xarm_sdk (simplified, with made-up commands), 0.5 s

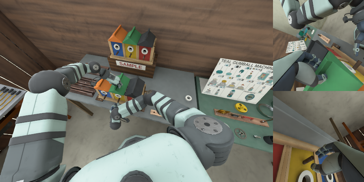R 448 12 840, 85 -51 -9, 27 59 -76, 25, tips 10 29 104, 18 68 105, 4 67 105, -8 33 55. L 521 -28 978, 15 -12 -98, 58 81 -1, 17, tips 11 -24 104, 20 -55 105, 5 -53 105, -9 -35 52. Base. Camera 114 -24 1518, 50 -19 -85, -35 -94 0
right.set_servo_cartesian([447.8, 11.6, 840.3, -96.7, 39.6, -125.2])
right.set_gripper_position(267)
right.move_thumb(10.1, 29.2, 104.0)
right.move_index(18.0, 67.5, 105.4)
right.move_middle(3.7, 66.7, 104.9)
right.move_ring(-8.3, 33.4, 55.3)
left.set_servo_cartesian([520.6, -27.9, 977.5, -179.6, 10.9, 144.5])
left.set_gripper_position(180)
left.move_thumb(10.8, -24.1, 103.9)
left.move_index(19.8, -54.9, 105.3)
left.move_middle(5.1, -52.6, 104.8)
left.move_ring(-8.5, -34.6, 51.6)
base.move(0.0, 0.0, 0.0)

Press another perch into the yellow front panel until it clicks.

right.set_servo_cartesian([451.6, 6.3, 845.7, -93.0, 39.7, -124.9])
right.set_gripper_position(264)
right.move_thumb(9.9, 29.3, 104.0)
right.move_index(18.2, 67.2, 105.3)
right.move_middle(3.8, 66.8, 104.9)
left.set_servo_cartesian([521.0, -25.7, 967.5, -179.9, 10.2, 144.6])
left.set_gripper_position(24)
left.move_thumb(13.3, -31.1, 102.4)
left.move_index(19.4, -51.0, 104.4)
left.move_middle(5.1, -49.9, 104.3)
left.move_ring(-8.5, -34.7, 51.5)
